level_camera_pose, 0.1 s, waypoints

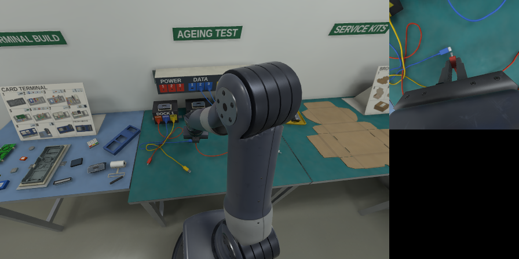R 7 588 476, 1 94 34, 100 -1 -1, 13. Base. Head -6 47. Camera 654, 0 73 68, 100 0 0
R502647369501594534600499499013 B500500500 E500500

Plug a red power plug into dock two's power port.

R497649394498594534600499509000 E503497
